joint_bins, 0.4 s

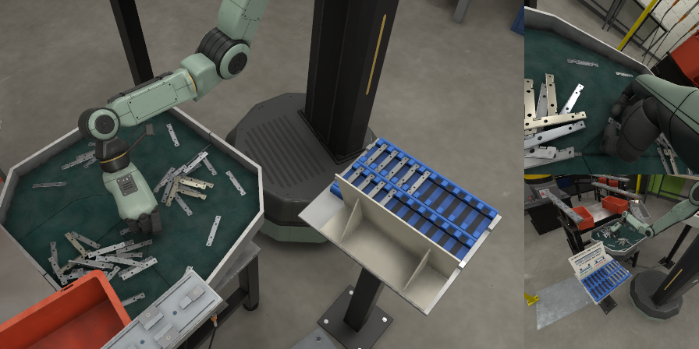R joints -15 27 71 38 -87 -74, 596 278 -2, 0 3 -100, -3 100 3, 9, tips 22 36 128, 24 75 130, 8 53 82, -13 50 74. Torso joints 452. Base. Camera 620 923 1010, -26 -52 -81, -89 45 -1

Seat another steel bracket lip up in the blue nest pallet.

131 142 105 129 134 120 8 128 133 127 129 125 127 128 127 129 128 127 128 128 128 128 128
